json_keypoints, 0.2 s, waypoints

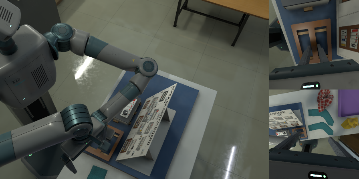R 595 -79 1279, 0 0 -100, 0 -100 0, 128. L 449 94 841, 0 0 -100, 96 27 0, 30. Base. Camera 892 -219 2133, -35 44 -83, 76 65 3
{"right": {"points": [594.9, -78.4, 1398.8, 594.6, -4.5, 1278.7, 594.6, -152.5, 1278.9]}, "left": {"points": [449.1, 93.4, 960.6, 473.2, 100.5, 840.6, 425.3, 87.0, 840.5]}, "base": [0.0, 0.0, 0.000]}

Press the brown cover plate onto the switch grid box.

{"right": {"points": [594.7, -78.2, 1398.8, 594.6, -4.5, 1278.6, 594.6, -152.5, 1279.0]}, "left": {"points": [449.4, 93.0, 961.1, 464.1, 97.5, 841.1, 434.9, 89.2, 841.0]}, "base": [0.1, -0.1, 0.000]}
